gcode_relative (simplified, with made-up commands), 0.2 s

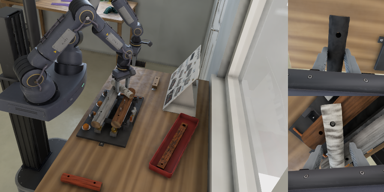R 390 106 112, -1 0 -100, -59 -81 1, 56. L 388 393 123, 0 0 -100, 0 -100 0, 33. Base. Camera 686 -1027 910, -12 80 -58, 97 21 9

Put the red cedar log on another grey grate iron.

T1 G91 G1 X0.1 Y-13.5 Z29.5 A0.2 B-0.3 C1.0 S56.1
T2 G91 G1 X0.3 Y-34.7 Z16.2 A0.0 B0.0 C0.0 S0.0
